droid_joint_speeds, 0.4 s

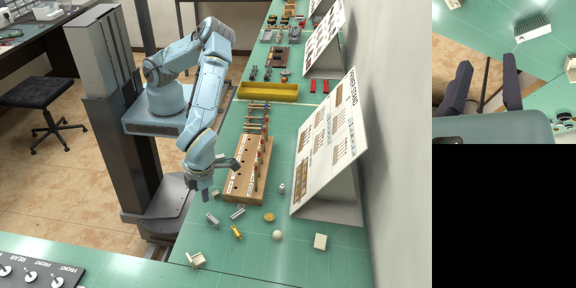R joints 33 56 -49 83 25 73 25, 364 -512 79, 0 1 -100, 68 -73 0, 39. Torso joints 484. Base. Camera 588 -1102 743, -23 76 -61, 97 23 -7

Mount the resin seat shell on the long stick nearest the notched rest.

[0.00, 0.00, 0.00, 0.00, 0.00, 0.00, 0.00, 0.46, 0.000, -0.002, -0.257, 0.002]
